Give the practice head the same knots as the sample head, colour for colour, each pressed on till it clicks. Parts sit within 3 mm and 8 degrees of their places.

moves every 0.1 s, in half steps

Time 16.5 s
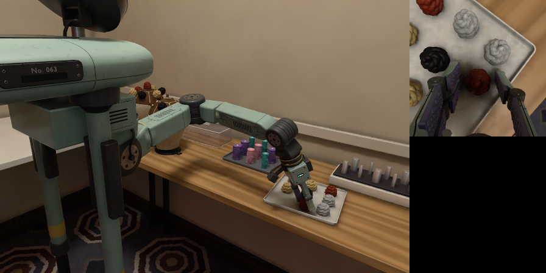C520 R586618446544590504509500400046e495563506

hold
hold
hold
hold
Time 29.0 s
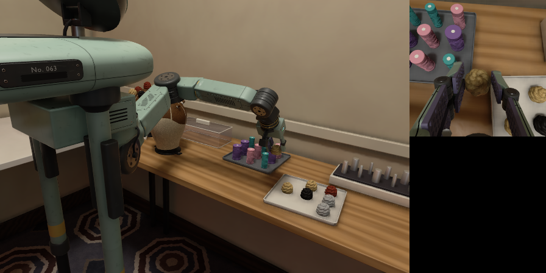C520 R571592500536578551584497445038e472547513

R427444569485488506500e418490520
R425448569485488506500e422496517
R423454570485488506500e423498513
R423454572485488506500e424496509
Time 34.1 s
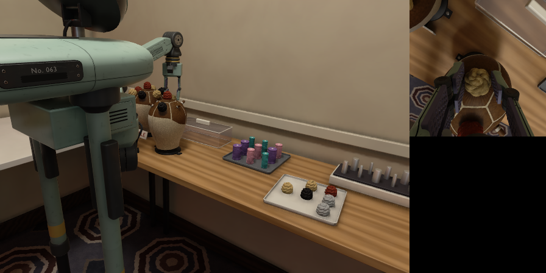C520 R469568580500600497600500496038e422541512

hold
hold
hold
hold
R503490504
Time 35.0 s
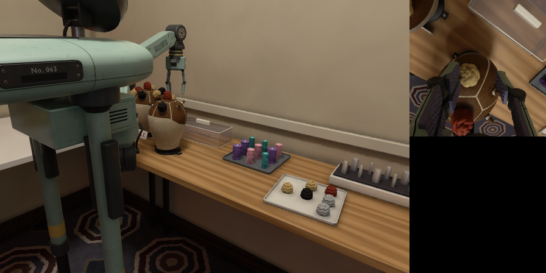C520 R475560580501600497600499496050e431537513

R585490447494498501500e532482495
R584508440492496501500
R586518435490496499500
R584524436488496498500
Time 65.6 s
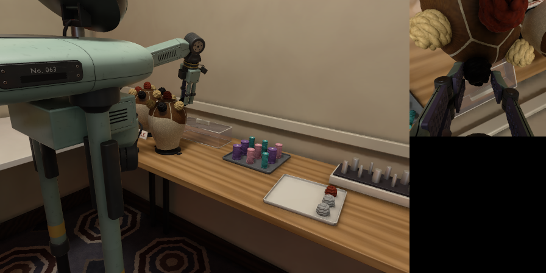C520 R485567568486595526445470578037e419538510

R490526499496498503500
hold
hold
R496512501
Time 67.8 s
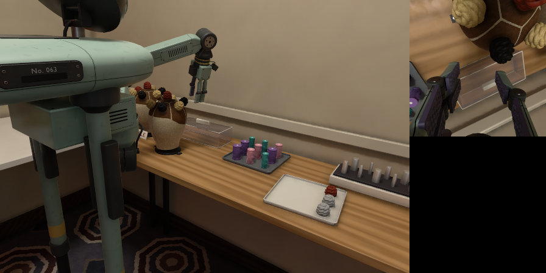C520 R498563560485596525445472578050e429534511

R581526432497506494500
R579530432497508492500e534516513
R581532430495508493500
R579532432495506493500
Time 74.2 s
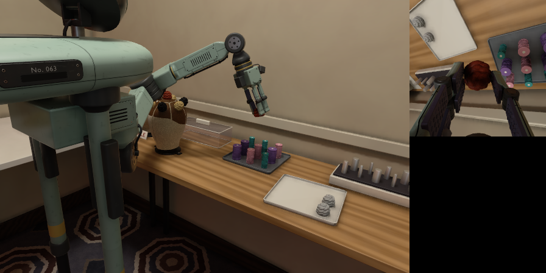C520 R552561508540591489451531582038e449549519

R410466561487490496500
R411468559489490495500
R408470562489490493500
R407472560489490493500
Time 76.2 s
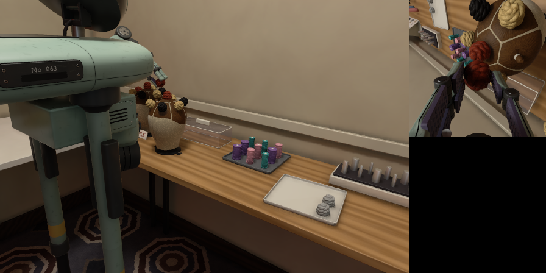C520 R453550570568569475442571539038e400552508

R439564539491490495500e492522503
R465560521493492495500e482530501
R487550508493494497500
R500528500
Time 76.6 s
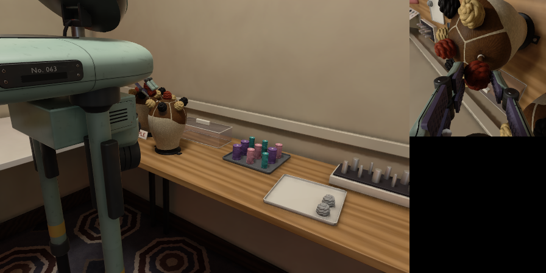C520 R444562576572565475442576531038e397557507

R502510498
hold
hold
R509508495
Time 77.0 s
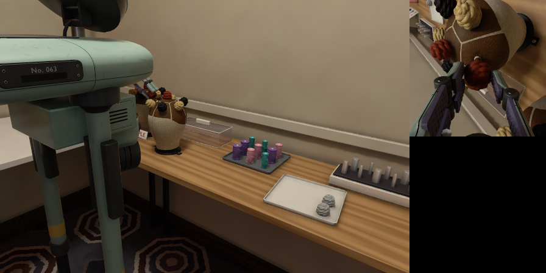C520 R444563575572565475442576531038e396558507

R518516487
R520520485
R518520485
R518520487
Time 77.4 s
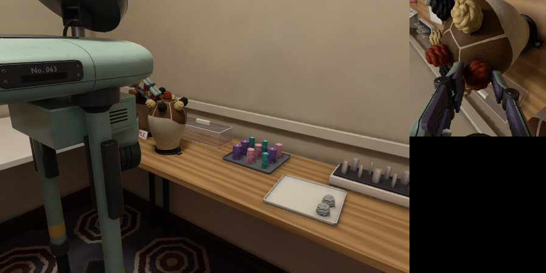C520 R448567573572565475442575531038e392562505

R520520487
R518518487
R519516489
R521518489
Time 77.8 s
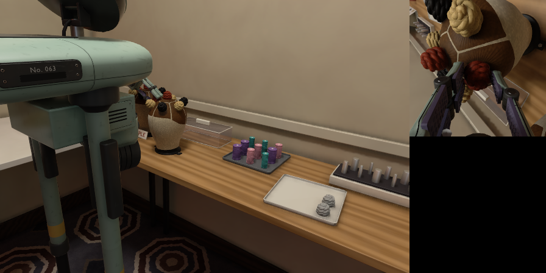C520 R450569571573565477442576531038e389564504

R521520489
hold
hold
R508506497
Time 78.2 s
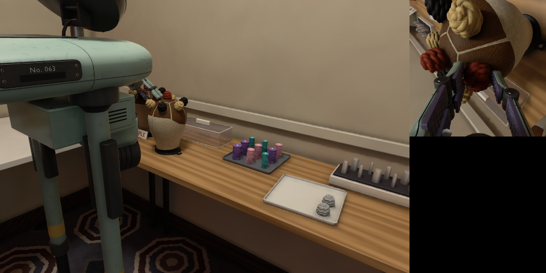C520 R450570571573565477442576530038e389565503

R498498502
R496494503
R498494502
hold
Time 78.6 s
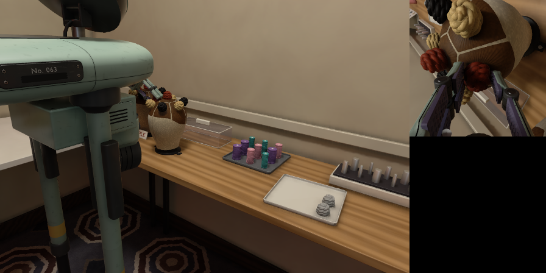C520 R450570571572565475442576531038e390564504

hold
R498494502502500500512
hold
hold
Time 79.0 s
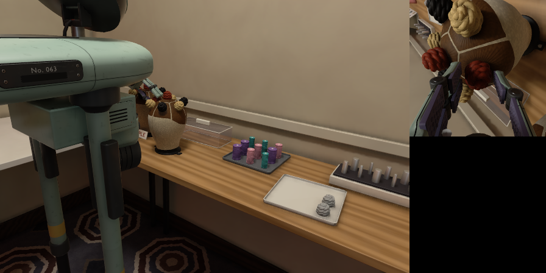C520 R449569571572565476442576531049e390564504

hold
hold
hold
R492492501
R480480503
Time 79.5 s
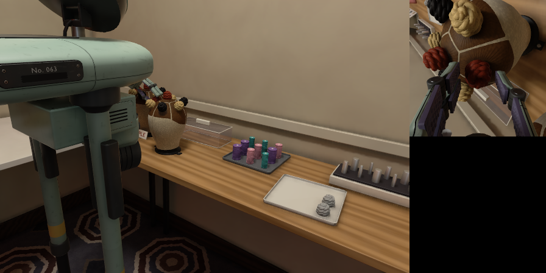C520 R448568572572565476442575531050e390563504

R467464493500500500530
R456452472
R450446459e469468468
R449444455e466458458
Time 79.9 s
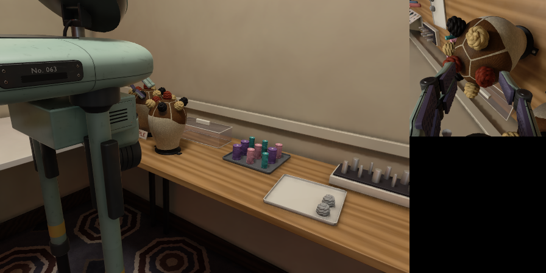C520 R439558566572565476442575531065e387558501

R456450460
R467464470
R481478482
hold
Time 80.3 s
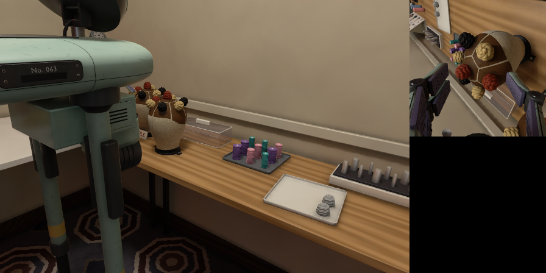C520 R433551560572565476442575531080e383553495

hold
hold
hold
R498500500
hold
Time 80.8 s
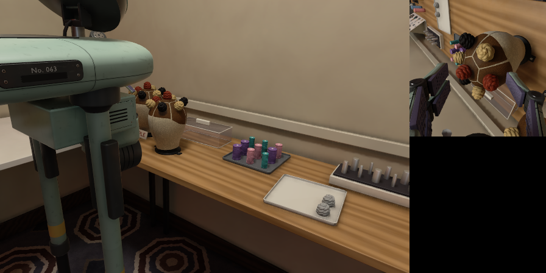C520 R433551560572565476442575531080e383553495

R500500500
hold
hold
hold
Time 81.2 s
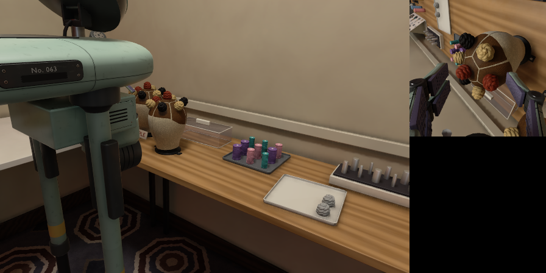C520 R433551560572565476442575531080e383553495

hold
hold
hold
hold
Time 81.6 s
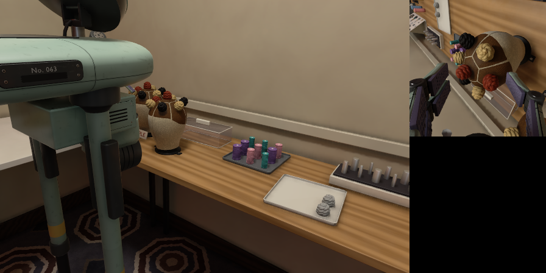C520 R433551560572565476442575531080e383553495

done
